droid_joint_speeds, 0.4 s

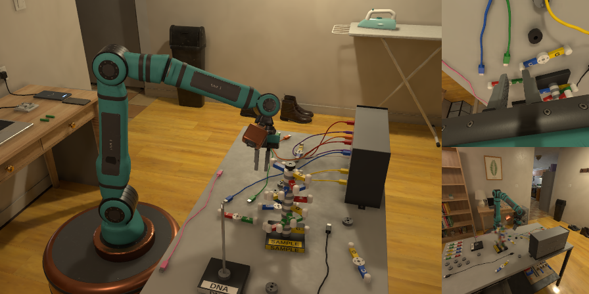R joints -17 2 110 -26 76 111, 637 77 113, 5 -44 -90, 100 9 1, 24. Base. Camera 917 -1151 897, -29 82 -49, 95 32 -2

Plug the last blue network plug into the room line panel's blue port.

[0.19, -0.13, 0.29, 0.16, 0.11, 0.64, 0.78, 0.000, 0.000, 0.000]
